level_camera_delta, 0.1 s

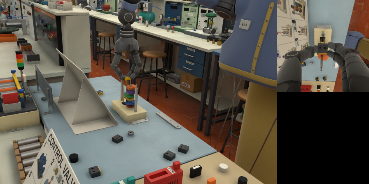R -44 383 1181, 0 100 0, 88 0 48, 26, tips 0 -26 176, 15 23 178, -15 23 177. Base. Camera 567, 1 37 93, 100 -3 0

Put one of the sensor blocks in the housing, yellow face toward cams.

R500505500500501500485t500518494i500487496m500486496 B500500500
